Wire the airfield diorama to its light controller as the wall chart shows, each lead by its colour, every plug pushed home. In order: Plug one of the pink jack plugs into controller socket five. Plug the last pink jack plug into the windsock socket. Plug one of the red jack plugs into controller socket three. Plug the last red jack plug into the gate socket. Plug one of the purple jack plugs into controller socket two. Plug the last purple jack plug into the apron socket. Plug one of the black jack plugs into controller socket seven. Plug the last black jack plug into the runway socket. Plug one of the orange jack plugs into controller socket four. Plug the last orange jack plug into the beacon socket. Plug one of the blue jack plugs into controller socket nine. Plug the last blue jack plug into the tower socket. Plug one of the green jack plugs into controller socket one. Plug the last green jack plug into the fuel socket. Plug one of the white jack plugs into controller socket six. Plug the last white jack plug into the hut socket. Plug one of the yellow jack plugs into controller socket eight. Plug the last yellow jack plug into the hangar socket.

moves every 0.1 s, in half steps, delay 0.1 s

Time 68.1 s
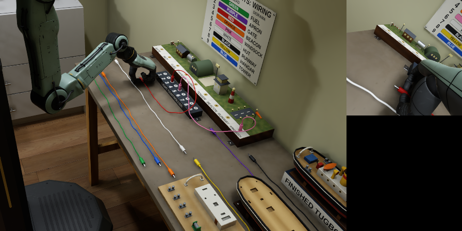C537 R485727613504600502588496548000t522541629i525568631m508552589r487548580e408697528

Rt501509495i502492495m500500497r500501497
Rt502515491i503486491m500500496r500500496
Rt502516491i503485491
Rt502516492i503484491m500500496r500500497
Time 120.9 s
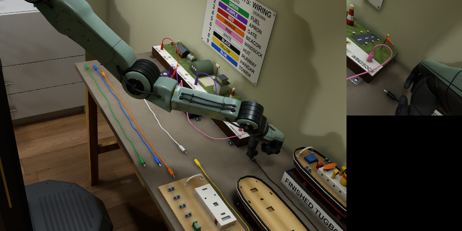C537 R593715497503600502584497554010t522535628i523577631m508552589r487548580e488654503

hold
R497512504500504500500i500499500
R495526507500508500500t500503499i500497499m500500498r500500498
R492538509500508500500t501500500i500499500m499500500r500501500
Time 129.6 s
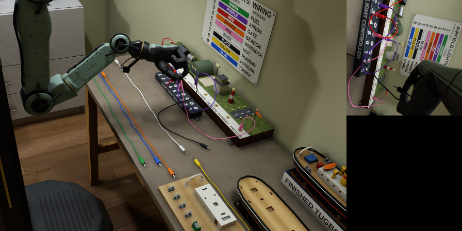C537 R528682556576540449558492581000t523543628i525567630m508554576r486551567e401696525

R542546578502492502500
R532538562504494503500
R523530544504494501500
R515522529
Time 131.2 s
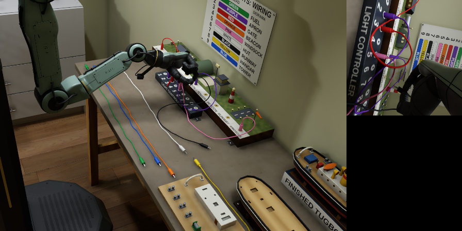C537 R538696575579542455553491585000t523543628i525567630m508554576r486551567e409697529

R500544500
R498542500
R498534500
R500524500
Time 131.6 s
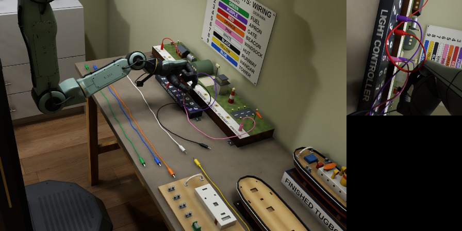C537 R538706575579543456552490585000t523543628i525567630m508554576r486551567e407697528

R500516500
R500508500
hold
hold
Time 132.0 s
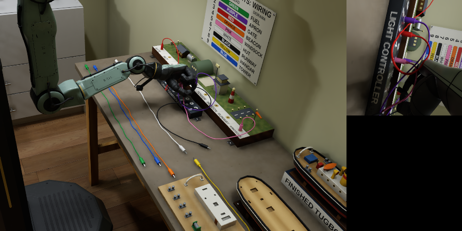C537 R538709575579543456552490585000t523543628i525567630m508554576r486551567e406697528

hold
hold
hold
R502502500495500505500
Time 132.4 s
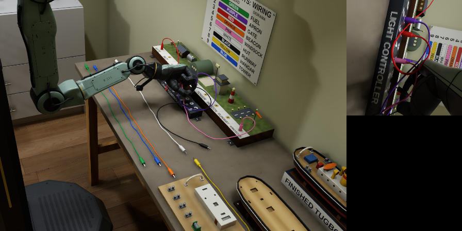C537 R538709575579543456552490585000t523543628i525567630m508554576r486551567e406697528

R502506498491502515500
R502508500493500515500
R502510500497500508500
R500510500t502517491i504483490
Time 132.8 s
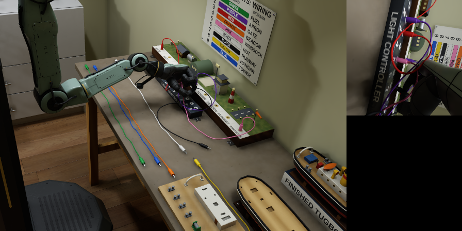C537 R538710575576547454552498585000t523543628i525567630m508554576r486551567e409697529

R500508500
R498506500
R498506502
R496506501
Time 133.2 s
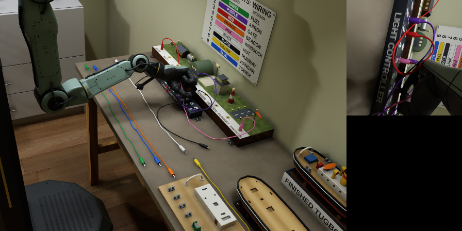C537 R538712574575547454553499585000t523544628i525566631m508554576r486551567e409697529

R494506499
R492506499
R492508499500500502500
R491508503499500504500
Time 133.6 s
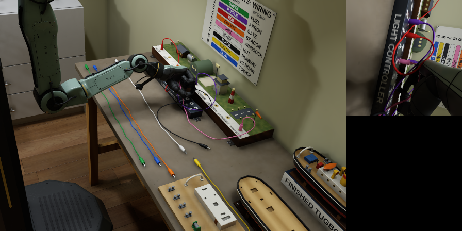C537 R538712575575547454553498585000t522544628i525567631m508554576r486551567e409697529

R491508507501500504500
R490508509501500506500
R489508506501500506500
R487506506501500506500
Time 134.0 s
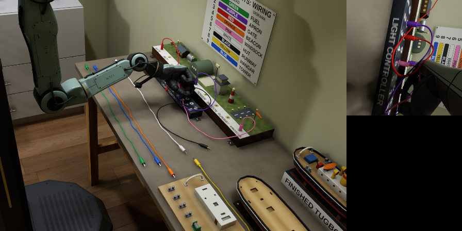C537 R536712576574551455553499585000t521544628i525567631m508554576r486551567e409697529

R487506504501500504500t504518490i504482489
hold
R494506501
hold
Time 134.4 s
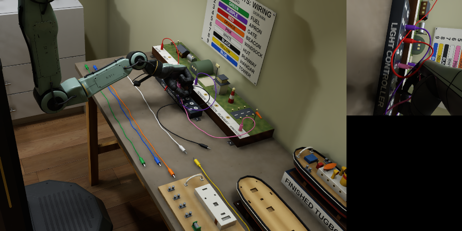C537 R535712576573552455553499585000t521544628i524567631m508554576r486551567e409697529

hold
hold
R496508499501500504500
R496510499505500509500
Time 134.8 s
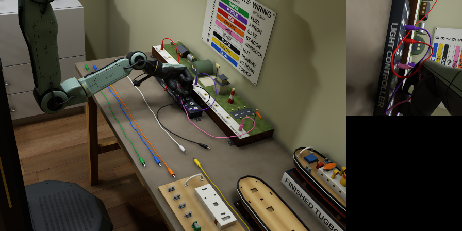C537 R535713577573552456553499585000t521544628i524567631m508554576r486551567e409697529

R496512499506500511500
R494512501504498511500
R494514499503500509500
R497514495
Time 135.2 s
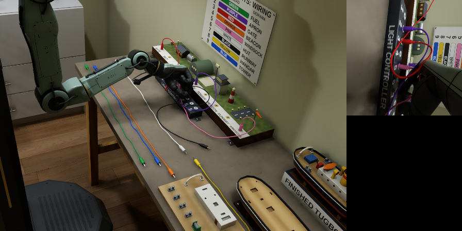C537 R534714577569559458552499585000t521544628i524567632m508554576r486551567e410697530

R499514494
R501516494
R501516496
R498518500500500502500
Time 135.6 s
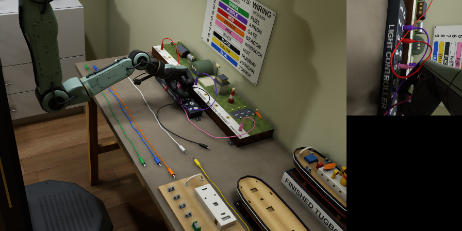C537 R535714576569559459553498585000t521544628i524567632m508554576r486551567e410697530

R498520502
R496520501
R494520499
hold
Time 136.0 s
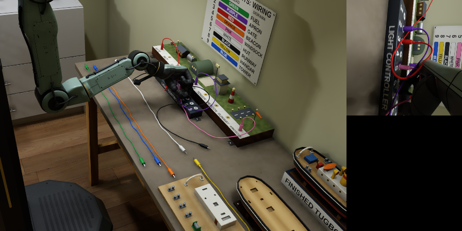C537 R534715577569560459553497585000t520544628i524567632m508554576r486551567e410697530

hold
R498506498t505517492i504482489m500500501r500500501
R498496498t503508496i502491494m500499505r501499505
R498492500t502498500i500503498m500498509r501499506
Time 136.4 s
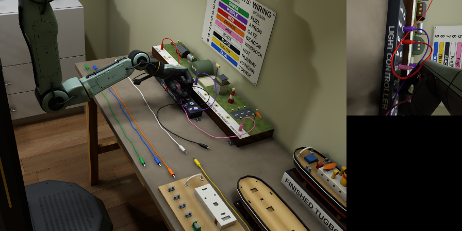C537 R534715577568560459553498585000t521544628i524567632m508554576r486551568e410697530

R498492500t501493501i499508499m500500508r501497509
R500490498t501492501i499509499m500500505r500498508
R504490499i499507500m500500503
R508490499t500498500i500502500m500500503
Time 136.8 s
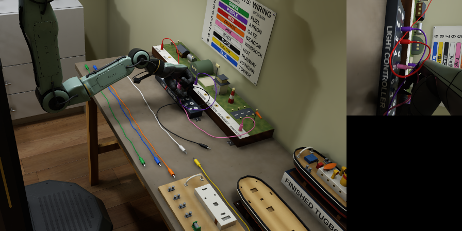C537 R534713576568560458553499585008t522537629i524575630m508553585r487548578e410697530

R509490497m500500504r500500501
Ri500499500
hold
R500500500t500501500
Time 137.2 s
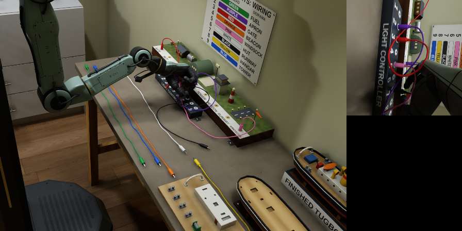C537 R536711576568560458553498585009t522536629i523576630m508553589r487548580e411697531

hold
Ri500498500
R500502500502498500500t500504500i500495500
R502502500
Ri500495500
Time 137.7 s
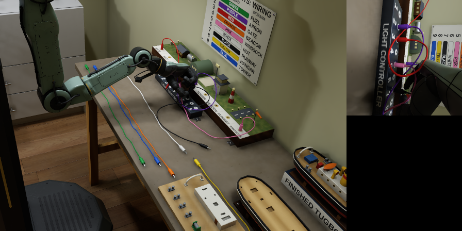C537 R536711576569560459552498585005t522539629i524573631m508553589r487548580e411697531

Rt500502500i500495500
Rt500502500i500495500
Rt500503500i500495500
Rt500500499i500499499
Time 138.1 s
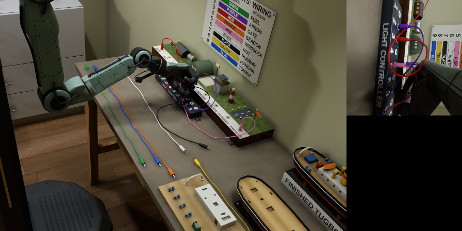C537 R536712576569560460552498585000t522541629i524568631m508553589r487548580e411697531

Rt501507496i501493496m500500499r500500498
R498504500t502513493i503488493m500500496r500500496
R498508500t502517491i503484491
R496512499t503517492i503484491m500500496r500500496
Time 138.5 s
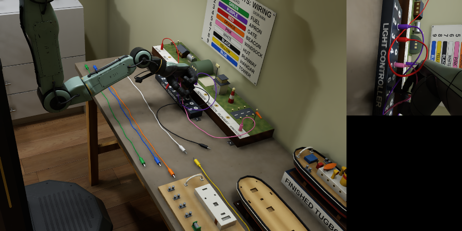C537 R536711576569560460552497585000t521544628i527566630m508553586r487548576e411697531

R496516499t504517491i502484490m500500496r500500497
R496518497t504517491m500500496r500500497
R497520493m500500496r500501497
R499522494m500500496r500501497
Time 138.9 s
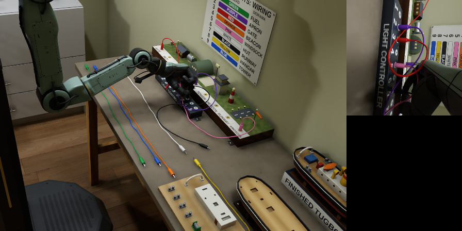C537 R536712576569560460552497585000t520544628i525565629m508553582r487548573e411697530

R501522494
R503522496m500500497r500501497
R502520500
R498516502i503484491m500501498r500501498
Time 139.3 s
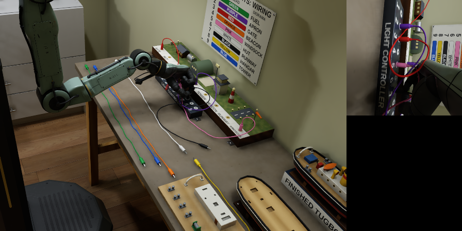C537 R536713576569560460552497585000t520544627i525565629m508553578r487550570e411697530

R496518501m500501498r500501498
R496518499
R494518497
hold
hold
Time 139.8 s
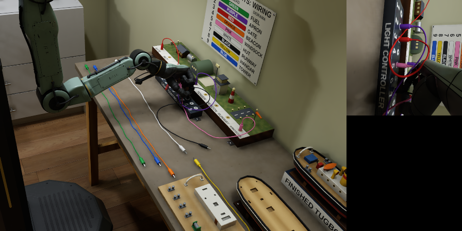C537 R536713576569560460552497585000t519544627i526565630m508554576r487551567e411697530

R496512497t505516492r500501500
R496508497t504510495i501490494m500499503r500500503
R492502499t503499499i499503499m500499507r500497507
R488496502t502491503i498512501m500499513r500497509
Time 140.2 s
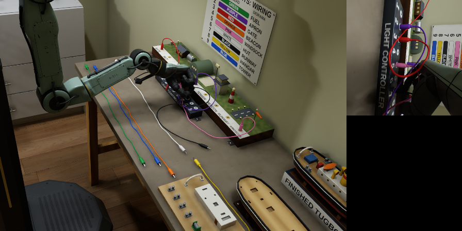C537 R536713576569561460552497585000t520544628i525566630m508553577r487551569e411697530

R482484509500500502500t502489503i498513501r500499507
R478468512501502504500t501489502i498511501r500500506
R476452510506508511500t500496499i499504500m499500502r500500504
R481442503513516518500
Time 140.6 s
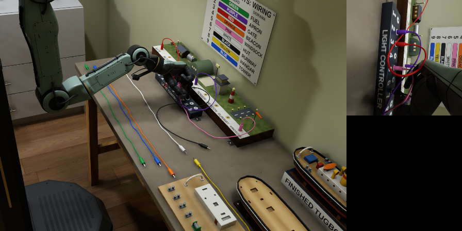C537 R532709578567562460553498585012t522534630i523578631m508552589r487549577e410697530

R492454485518536523500t500501499i500499500
R504472466520556524500
R512488451521568520500
R517498444522572516500
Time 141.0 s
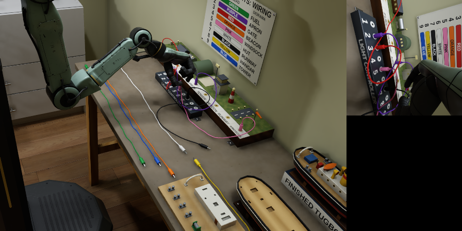C537 R529700573541578453577497563013t522534629i523579631m508552589r487549580e423695538

R520500439522574512500
R519502436521576508500
R519502434522576504500
R519502432522576500500
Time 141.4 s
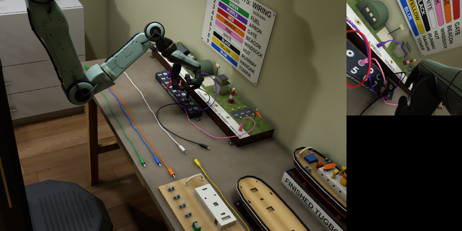C537 R531701559508589455599497511013t522534629i523579631m507552589r487549580e434693542

R519504432523576496500
R519504432521574493500
R517506432520574491500
R518508430518574487500
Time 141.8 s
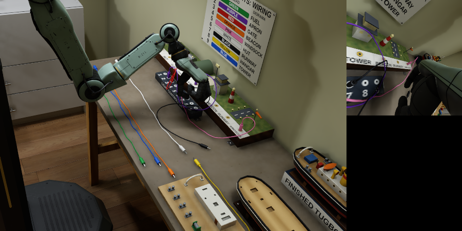C537 R534702547491595471592497462013t522534629i523579631m507552589r487549580e441690543

R518512430515574484500
R517514432513574482500
R517518434512572480500
R517524436507570481500
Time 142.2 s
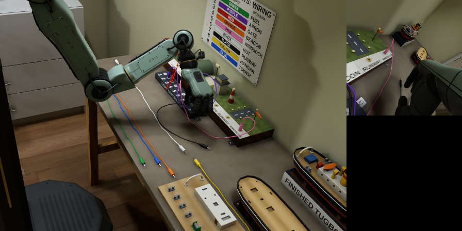C537 R538705531492599492550497414013t522534629i523579631m507552589r487549580e450687540

R514528441503564482500
R513530449501554482500
R511528461500542486500
R507524471500532490500
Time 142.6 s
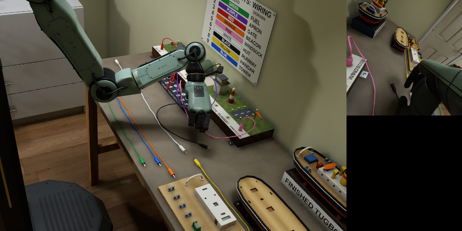C537 R542711520502600496510496401013t522534629i523579631m507552589r487549580e454686538

R505520481499522492500
R504514487499514496500
hold
R500500500498502500500
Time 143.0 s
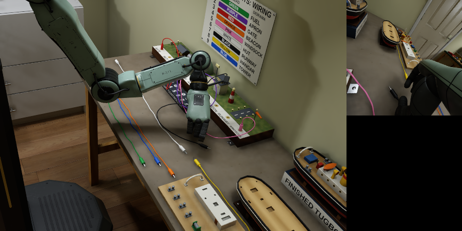C537 R543716515508600495491496400013t522534629i523579631m507552589r487549580e456685536

hold
R500500500
R500502498
R505512497502504502500
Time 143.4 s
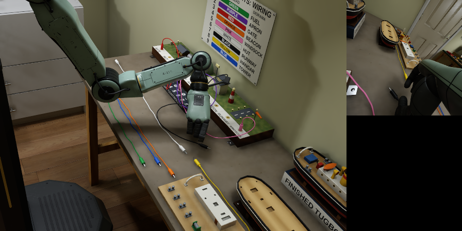C537 R543716515508600494490495401013t522534629i523579631m507552589r487549580e456685536

R509522495503508507500
R511532494502508511500
R510540491502508511500
R507538493503506507500
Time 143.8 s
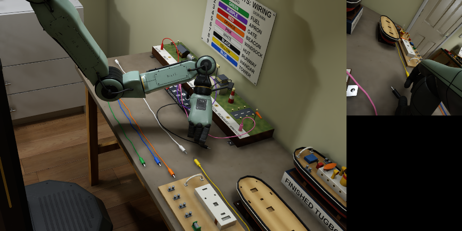C537 R545720514503600496486496401013t522534629i523579631m507552589r487549580e460683536

R502530498502504502500
R502518500
R500510500
R500506500
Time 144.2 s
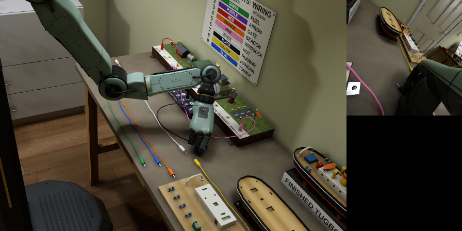C537 R546727513499600497482497402013t522534629i523579631m507552589r487549580e462681536

hold
hold
Rt500502500i500497500
Rt500504500i500495500
hold
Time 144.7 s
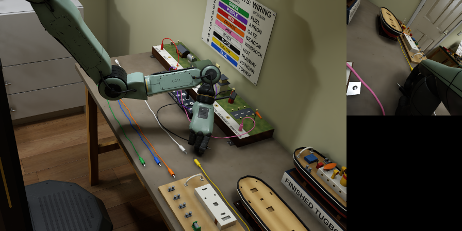C537 R546727513500600497482497402011t522535628i523578630m507552589r487549580e462681536

Ri500495500
Rt500502501i500496501
Ri500496501
Rt500502501i500496501
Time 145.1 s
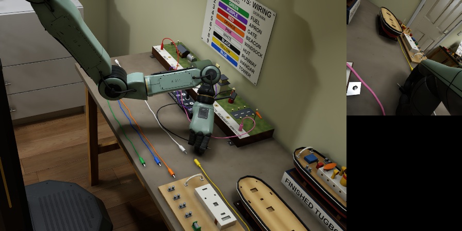C537 R546727513500600497482497402005t522538628i524572630m508552589r487549580e462681536

Rt500503500i500495500
Rt500504500i500495500
Rt500504500i500495500
Rt501505497i501495497m500500499r500500499
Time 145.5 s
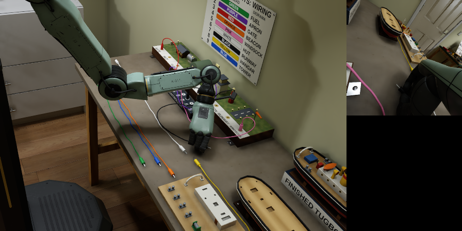C537 R546727513500600497482497402001t522540629i524568631m508552589r487549580e462681536

Rt502511494i502489494m501500497r500500496
Rt503517490i504485490m501500496
Rt503515492i503486491m500500496r500500496
R498500500t503516493i503485492m500500496r500500497
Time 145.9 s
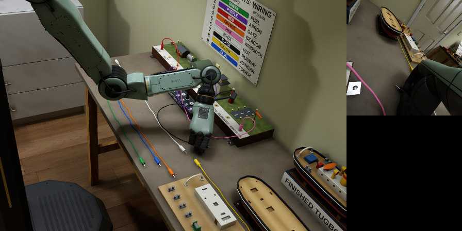C537 R546728513500600497482497402000t522543627i525566629m508552586r487549576e462681536

R498494500m500500496r500500497
R500486500500498500500t503516493m500500496r500500497
R500474500498496498500i503485491m500500496r500501497
R502458502498492498500
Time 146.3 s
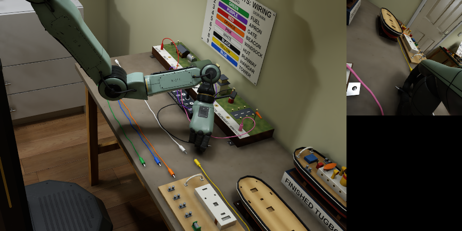C537 R546724513501600496484496401000t521543627i525566630m508552580r487549572e461682536

R504442503498484500500m500500497r500501497
R509428506499472504500
R515416509498458510500m500501498r500501497
R518416513497446516500
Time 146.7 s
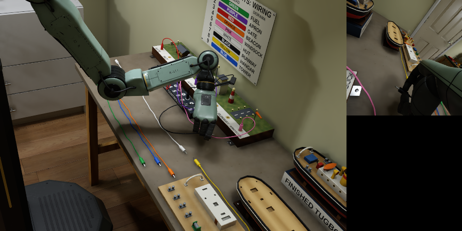C537 R547711514499600496501496400000t521543627i525566630m508552577r487550569e461682536

R517424517494438521500
R517436521490432525500
R518448523488430524500
R520458526485428520500
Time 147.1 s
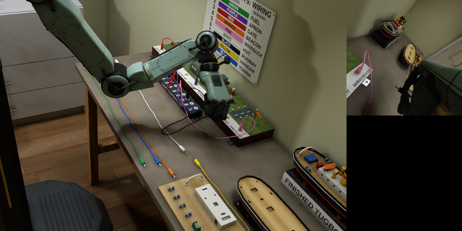C537 R551695518487598486549495413000t521543627i525566630m508553576r487551568e464680538

R520468526481424517500
R520476528479424515500
R521482530478424512500
R521488530476422508500
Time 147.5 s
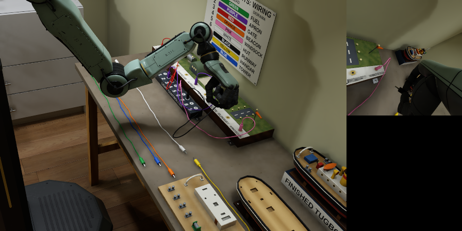C537 R556687523490591461592494462000t521543627i525566630m508553576r487551568e461681540

R521492530475422504500
R521494530474424500500
R519498530477424494500
R518500527479424492500
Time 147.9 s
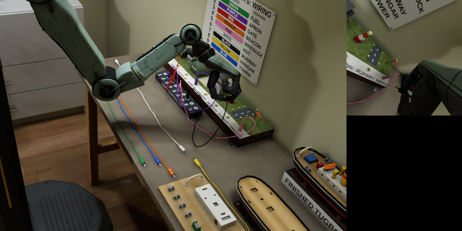C537 R562685529513583445599493514000t521543627i525566630m508553576r487551568e456685539

R518502525480428488500
R518504525482432487500
R516504523486436486500
R514504523490440484500
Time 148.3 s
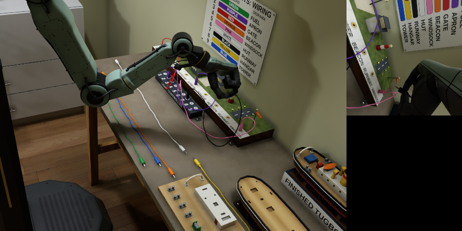C537 R567685535549571450576493564000t521543627i525566630m508553576r487551568e447689534

R515508521490442484500
R515510519492444485500
R513510518494444485500
R513512518496446485500
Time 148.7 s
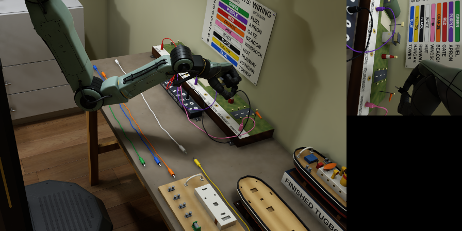C537 R572685542577559476535492593000t521543627i525566630m508553576r487551568e444690528

R515518519501448484500
R515522519501448484500
R513538516500452486500
R512560514502460488500
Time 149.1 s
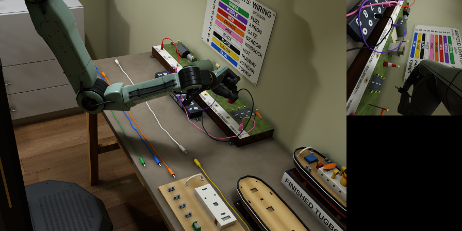C537 R576689547587549503501492600000t521543627i525566630m508553576r487551568e447689525

R507568507503472492500
R502564502503486496500
R500548502
R498536502t505515493i503484490m500501499r500501500
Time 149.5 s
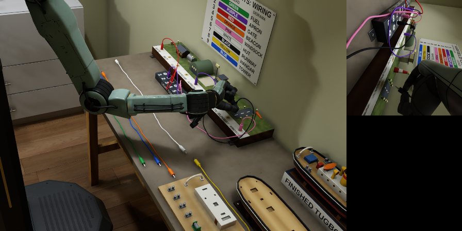C537 R577703549588544519484490598000t521543627i525566630m508553576r487551568e450687522

R498520502
R500508500
hold
hold
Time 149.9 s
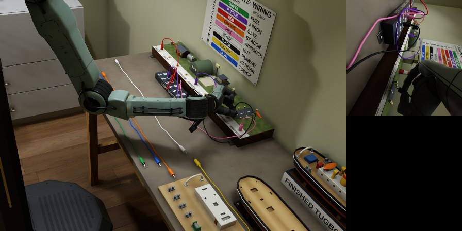C537 R577706549588544519484490598000t522543628i527566630m508554576r487552568e450688522

hold
R500502500495500503500
R500506500487500506500
R500508502483500505500
